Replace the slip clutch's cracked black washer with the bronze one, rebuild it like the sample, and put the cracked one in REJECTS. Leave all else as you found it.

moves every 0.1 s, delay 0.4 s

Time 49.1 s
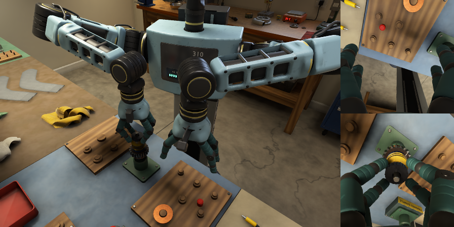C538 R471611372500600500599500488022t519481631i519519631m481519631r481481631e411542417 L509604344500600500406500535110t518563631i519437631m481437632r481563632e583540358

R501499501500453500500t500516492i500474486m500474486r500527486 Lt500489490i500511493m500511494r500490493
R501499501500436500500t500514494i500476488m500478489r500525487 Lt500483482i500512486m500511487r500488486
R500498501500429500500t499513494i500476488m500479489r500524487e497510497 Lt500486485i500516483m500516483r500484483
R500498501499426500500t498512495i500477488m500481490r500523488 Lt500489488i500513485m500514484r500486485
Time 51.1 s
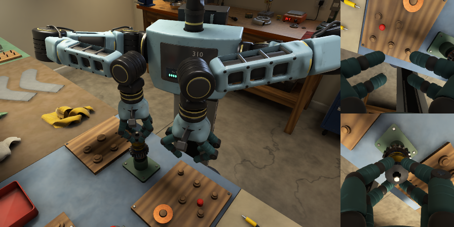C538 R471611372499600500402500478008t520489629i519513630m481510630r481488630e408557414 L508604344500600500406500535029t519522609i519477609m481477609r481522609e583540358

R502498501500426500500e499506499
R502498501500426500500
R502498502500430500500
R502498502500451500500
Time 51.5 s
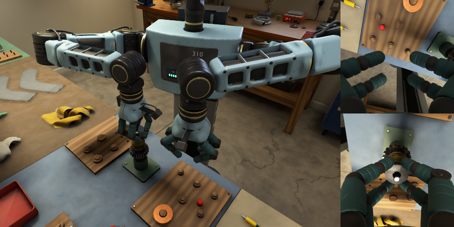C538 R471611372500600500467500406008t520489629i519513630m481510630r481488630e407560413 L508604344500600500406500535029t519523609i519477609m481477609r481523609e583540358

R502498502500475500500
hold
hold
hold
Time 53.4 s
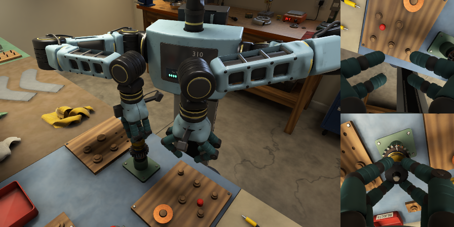C538 R471611371500600500551500414012t520486630i519514630m481512630r481486630e407562413 L509604344500600500406500535029t519523609i519477609m481477609r481523609e584539358

R500500501500573500500t499501500i500499500m500499500
R500500501500574500500i500499500e502491501
R501499501500574500500r500501500
R501499501500573500500
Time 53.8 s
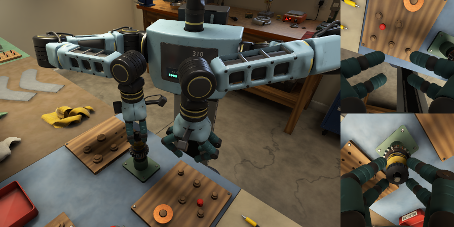C538 R471611372500600500507500400029t519477631i519522631m481523631r481478631e407561413 L509604344500600500406500535029t519523609i519477609m481477609r481523609e584539358

R501499501500573500500
R500500501500574500500
R500500501500574500500e501491502
R500499501500574501500
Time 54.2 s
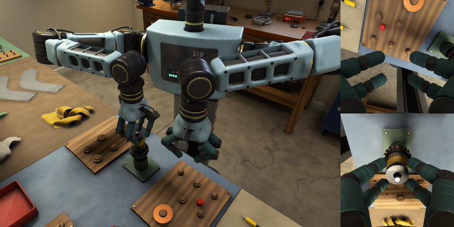C538 R471611372500600500420500440028t518478631i519522631m481522631r481478631e408557414 L509604344500600500406500535029t519523609i519477609m481477609r481523609e584540358

R500499501500573501500
R500499501500573500500
R500500501500574500500e502489503
R500500501500574500500
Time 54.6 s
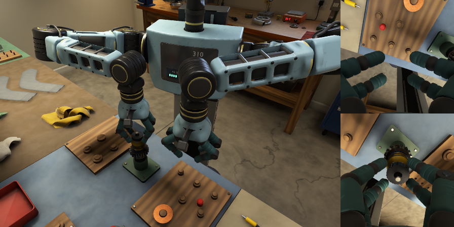C538 R471611372500600500403500525027t518478631i519522631m481522631r481478631e408555414 L509604344500600500406500535029t519523609i519477609m481477609r481523609e584539358

R500500502500574500500
R501499501500574500500
R501499501500574500500
R501500501500573500500e505488501
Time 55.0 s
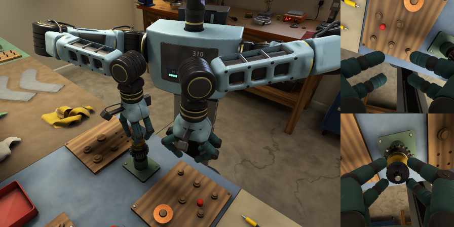C538 R471611372500600500459500591027t518478631i519522631m481522631r481478631e408551415 L509604344500600500406500535029t519523609i519477609m481477609r481523609e584540358

R500499501500573500500
R500499501500573500500
R500499501500574500500
R500499501500570500500
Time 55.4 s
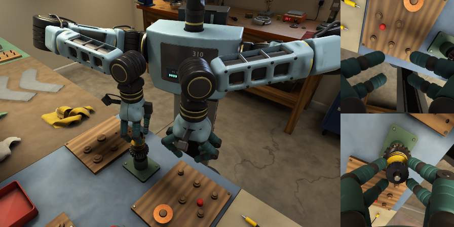C538 R471611372500600500546500589027t518478631i519522631m481522631r481478631e409548416 L509604344500600500406500535029t519523609i519477609m481477609r481523609e584540358

R500500501500549500500
R500500501500525500500
hold
hold
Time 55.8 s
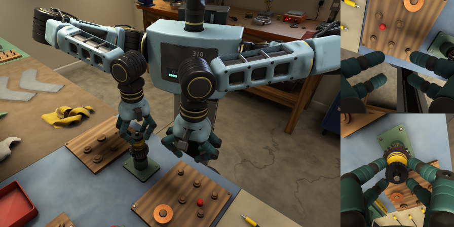C538 R471611372500600500598500520027t518478631i519522631m481522631r481478631e411544417 L509604344500600500406500535029t519523609i519477609m481477609r481523609e584540358

R501499501
Rt500505500i500495500m500495500r500505500
hold
R500500501500499500500t500505500i500495500m500495500
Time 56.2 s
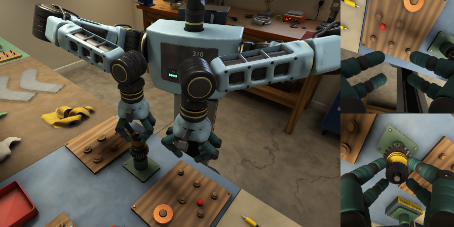C538 R471611372500600500599500488027t518478631i519522631m481522631r481478631e411543417 L509604344500600500406500535029t519523609i519477609m481477609r481523609e584540358

R500500501500498500500t500505500i500495500m500495500r500505500
R500500501500494500500t500501500i500498500m500498500r500502500
R501499501500475500500t500504498i500494498m500494498r500506498e500502499
R501499501500453500500t500507497i500489495m500490496r500510496
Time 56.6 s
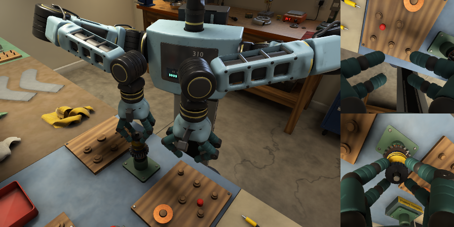C538 R471611372500600500599500488019t518482631i519518631m481518631r481482631e411543417 L509604344500600500406500535029t519523609i519477609m481477609r481523609e584540358

R500499501500437500500t500509497i500486494m500487495r500513495
R500499501500430500500t500509496i500486494m500487494r500514494
R500499501500427500500t500509496i500485494m500485494r500515494
R501499501500426500500t500510496i500483493m500484493r500516493e497510497
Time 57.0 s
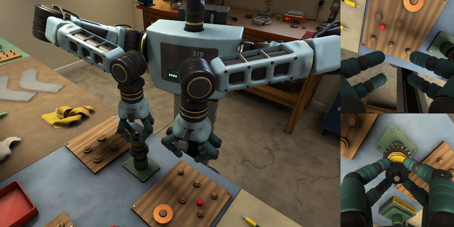C538 R471611372500600500600500506015t519484631i519516631m481515631r481484631e411543417 L509604344500600500406500535029t519523609i519477609m481477609r481523609e584540358

R501498501500426500500
R500498501500426500500t499509496
R500498501499426500500
R500499501499427500500e498508498
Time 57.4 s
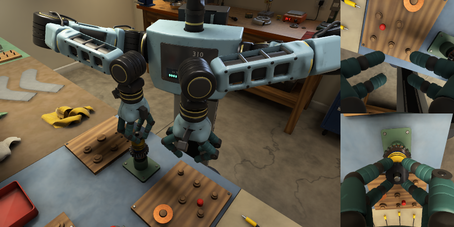C538 R471611372500600500553500585011t519487630i519514630m481513630r481487630e409548416 L509604344500600500406500535029t519523609i519477609m481477609r481523609e584540358

R501499501499427500500
R501498501500426500500
R501498501500426500500
R501498501500426500500
